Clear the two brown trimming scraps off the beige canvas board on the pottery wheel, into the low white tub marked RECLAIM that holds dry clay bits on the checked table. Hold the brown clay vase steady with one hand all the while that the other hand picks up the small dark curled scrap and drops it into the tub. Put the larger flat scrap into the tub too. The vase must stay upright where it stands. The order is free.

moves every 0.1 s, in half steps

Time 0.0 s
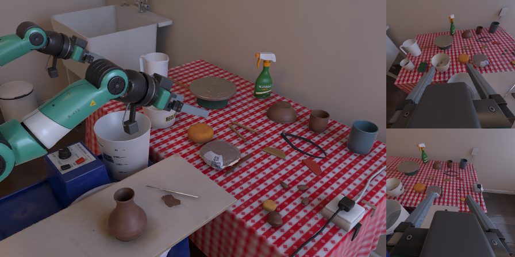C534 R501601425563554556566500425080e417582352 L435608500563554555566500425080e351582426

hold
B500501497
B501504490
B503508481
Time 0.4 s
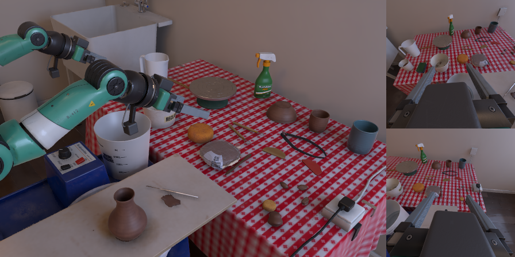C534 R502601424564554554565500424080e417582352 L437608500564554554565500424080e351582427

B504512471
B505516461
B506519453
B508522445
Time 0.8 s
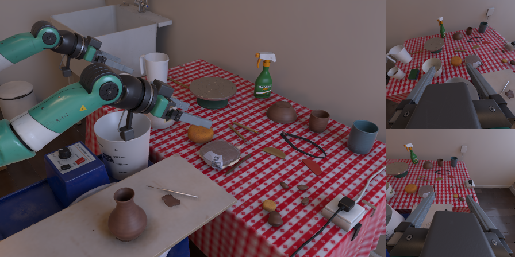C534 R504601414571554546555500416080e412582353 L449608497570554546555500416080e355582434

B509524438
B510527432
B510529427
B511531423
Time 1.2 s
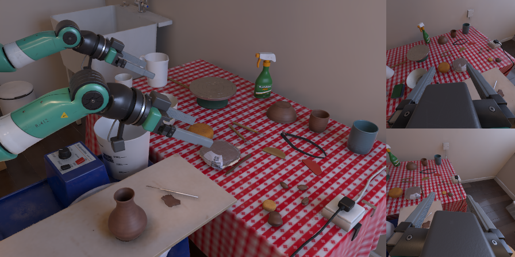C534 R505601396579554531536500407080e403582355 L469608489578554531536500407080e363582447

B512531420
B512532418
B512532418
B512532419
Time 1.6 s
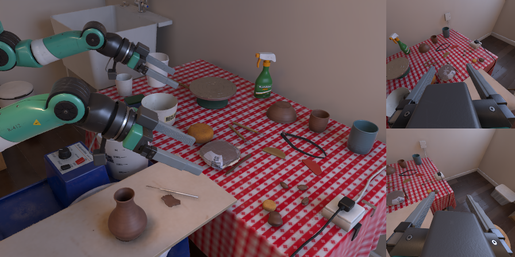C534 R503601378583554513516500401080e393582361 L487608476583554513515500401080e376582459

B512531422
B511530425
B510528429
B509526435
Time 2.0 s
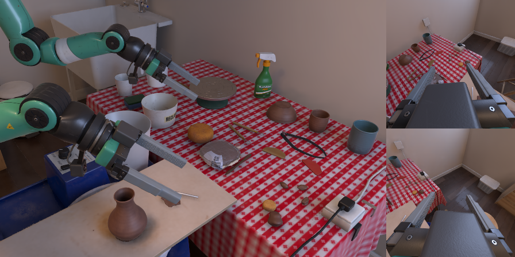C534 R495601358584554492490500400080e385582368 L505608457584554492490500400080e391582468

B509523441
B507520449
B506517457
B504514466
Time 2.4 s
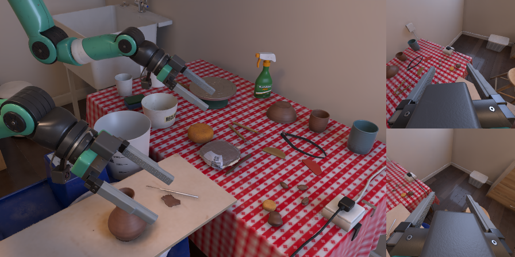C534 R488601347582554480476500403080e381582374 L513608444582554480476500403080e403582471

B503510475
B502506485
hold
hold
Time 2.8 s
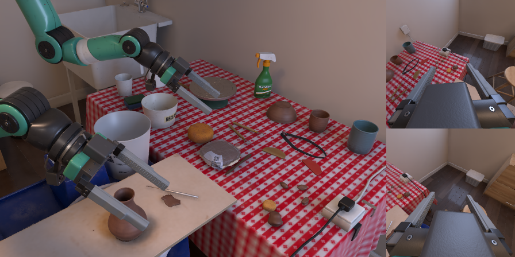C534 R487601345581554476472500404080e380582376 L514608441581554476472500404080e407582472

hold
hold
hold
E509500
E530500
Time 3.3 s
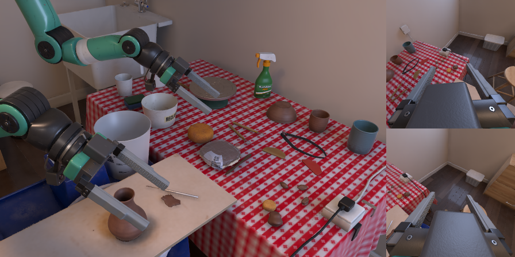C534 R487601345581554476472500404080e380582376 L514608441581554476472500404080e406582472

E551500
E557500
E542500
hold
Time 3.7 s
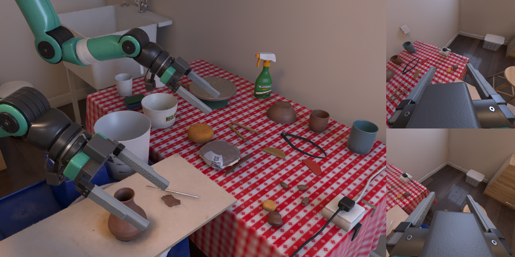C534 R487601345581554476472500404080e380582376 L514608441581554476472500404080e406582472

hold
hold
hold
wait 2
R492518514500492504500 L483516487502506503460
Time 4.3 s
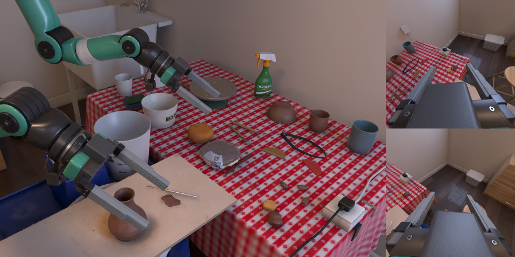C534 R487601345581554477472500404080e380582376 L514608441581554476472500404080e406582472

R482538529500482507500 L464534475506512506460
R467560547500472512500 L440556461509520511460
R458572559501466513500 L426568453510526513500
R451576571502460511500 L412574450511530514472
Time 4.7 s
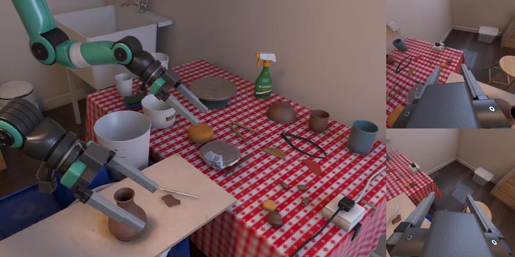C534 R481611353580559489487499401080e375583377 L505617434575560470461503408044e402584472

R446576578503456510500 L402578449511532514500
R440572584505454504500 L396578450512532516500
R435566587505452501500 L391576453512534516500
R430556590507454496500 L389574458511534514500
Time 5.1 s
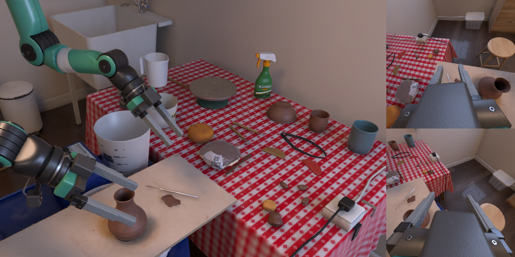C534 R472623367578561511514501401080e367585379 L488630426563568462445505417038e395585474

R427548592507454491500 L385572463509536515500
R425536593509456483500 L381568468509536515500
R423524590508458479500 L380566474509536515500
R425512581508464474500 L382560477508534514500
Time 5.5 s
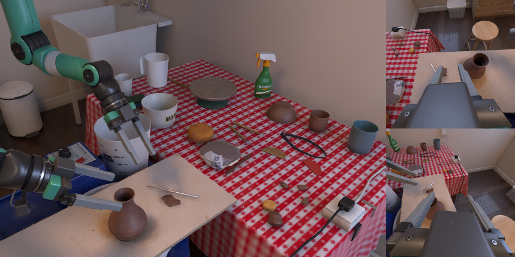C534 R459629382578553533538503407080e357586383 L468641421548575455429504430038e387586477

R430502574508470470500 L389554485507532512500
R441494558506480471500 L403544490506528510500
R452490545505486474500 L421536493505522509500
R469492526503492482500 L449522496503516505500
